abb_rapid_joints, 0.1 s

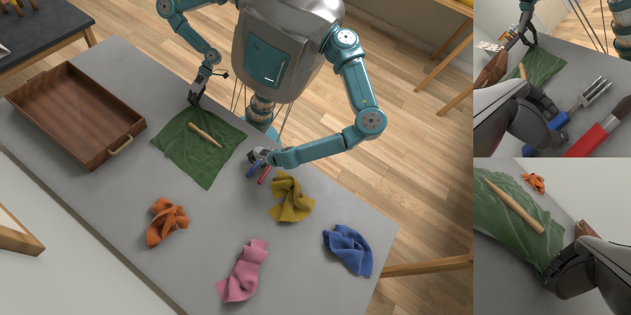R joints 51 57 -104 135 -14 -80 100, 341 -200 818, 17 0 -99, 99 0 17, 0, tips 16 43 122, 21 56 124, 5 57 123. L joints 81 55 -110 95 118 -39 -74, 414 220 816, 0 1 -100, 2 100 1, 30, tips 15 -25 125, 21 -69 125, 4 -70 126. Torso joints 325. Base. Camera 949 357 1792, -44 -20 -87, -60 79 12
T_ROB_R: MoveAbsJ [50.5,57.1,-103.6,135.4,-14.5,-79.7,99.9], vmax, fine, tool0;
T_ROB_R: g_MoveTo 0.0;
T_ROB_R: Set_thumb [15.8,42.7,122.4];
T_ROB_R: Set_index [21.0,55.9,124.1];
T_ROB_R: Set_middle [4.6,56.6,123.4];
T_ROB_L: MoveAbsJ [80.5,54.7,-109.5,94.9,118.4,-39.2,-74.1], vmax, fine, tool0;
T_ROB_L: g_MoveTo 29.9;
T_ROB_L: Set_thumb [15.4,-24.6,124.7];
T_ROB_L: Set_index [21.1,-69.3,125.1];
T_ROB_L: Set_middle [4.4,-69.5,125.7];
Set_torso [325.1];
Set_base [0.0,0.0,0.0];

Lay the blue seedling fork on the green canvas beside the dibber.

T_ROB_R: g_MoveTo 0.3;
T_ROB_R: Set_thumb [16.6,47.5,120.4];
T_ROB_R: Set_index [20.6,51.1,122.4];
T_ROB_R: Set_middle [4.6,56.0,123.2];
T_ROB_L: MoveAbsJ [80.6,54.7,-109.6,94.9,118.4,-39.2,-74.0], vmax, fine, tool0;
T_ROB_L: g_MoveTo 19.2;
T_ROB_L: Set_thumb [15.4,-30.5,124.8];
T_ROB_L: Set_index [21.1,-65.3,126.1];
T_ROB_L: Set_middle [4.4,-63.5,125.7];
Set_base [0.0,-0.1,0.0];
